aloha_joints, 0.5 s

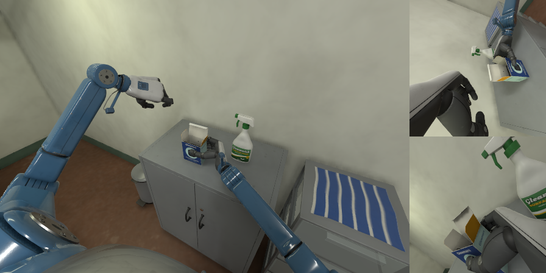R joints 37 -1 -62 78 1 -16 114, 719 408 92, 0 99 -17, 100 1 3, 63, tips 21 24 177, 30 108 178, 6 108 178, -18 107 172, -39 108 155. L joints 11 58 22 111 76 -75 -61, 687 596 293, 59 29 -76, -51 86 -7, 20, tips 24 -37 155, 24 -96 157, 9 -62 105, -14 -57 94, -31 -55 84. Torso joints 449. Camera 134 47 676, 70 38 -60, 48 -88 0
[0.196, 1.012, 0.387, 1.938, 1.326, -1.314, -1.066, 0.15, 0.024, -0.037, 0.155, 0.024, -0.096, 0.157, 0.009, -0.062, 0.105, -0.014, -0.057, 0.094, -0.031, -0.055, 0.084, 0.652, -0.025, -1.082, 1.364, 0.018, -0.286, 1.984, 0.46, 0.021, 0.024, 0.177, 0.030, 0.108, 0.178, 0.006, 0.108, 0.178, -0.018, 0.107, 0.172, -0.039, 0.108, 0.155, 0.449]

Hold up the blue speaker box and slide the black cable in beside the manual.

[0.194, 1.013, 0.388, 1.940, 1.323, -1.313, -1.066, 0.15, 0.024, -0.037, 0.154, 0.024, -0.095, 0.157, 0.009, -0.062, 0.105, -0.014, -0.057, 0.094, -0.030, -0.056, 0.083, 0.661, -0.021, -1.096, 1.360, -0.011, -0.284, 2.028, 0.35, 0.023, 0.031, 0.176, 0.029, 0.104, 0.178, 0.006, 0.105, 0.177, -0.018, 0.106, 0.172, -0.039, 0.108, 0.155, 0.448]
